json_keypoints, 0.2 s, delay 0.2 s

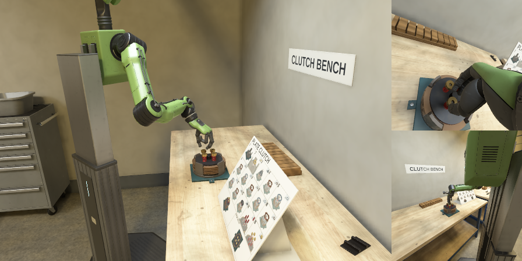R 278 -387 135, 0 6 -100, 29 -95 -6, 27, tips 15 26 125, 24 67 125, 6 68 126, -10 41 66. Base. Camera -658 -1279 646, 67 67 -32, 70 -71 -5
{"arm": {"points": [278.8, -393.7, 255.3, 271.5, -364.6, 136.7, 285.2, -409.1, 134.2], "thumb": [15.1, 26.0, 124.7], "index": [23.5, 67.5, 125.5], "middle": [6.4, 67.8, 125.5], "ring": [-10.0, 40.7, 65.8]}, "base": [0.0, 0.0, 0.000]}

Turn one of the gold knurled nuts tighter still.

{"arm": {"points": [273.3, -397.1, 235.1, 264.8, -365.2, 117.4, 278.5, -409.6, 113.6], "thumb": [14.9, 26.1, 124.8], "index": [23.5, 67.4, 125.5], "middle": [6.4, 68.0, 125.4], "ring": [-10.0, 40.7, 65.9]}, "base": [-0.2, 0.0, 0.000]}
